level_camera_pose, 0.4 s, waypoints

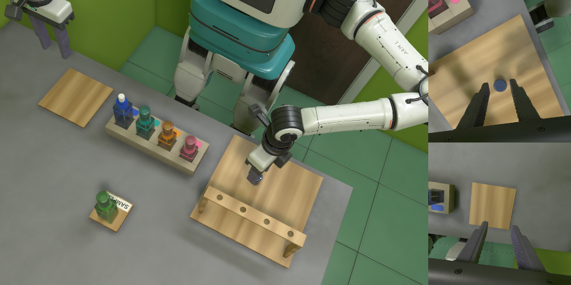R -290 820 666, 0 100 0, -90 0 44, 47. L 240 946 412, 0 100 0, 71 0 70, 41. Base. Camera 1008, 11 88 46, 99 -13 0
R427705416500600500410500544047 L560737353500600500571500570041 B500500500

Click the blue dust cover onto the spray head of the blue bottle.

R427705416500600500410500543047 L561741353500600500571500570041
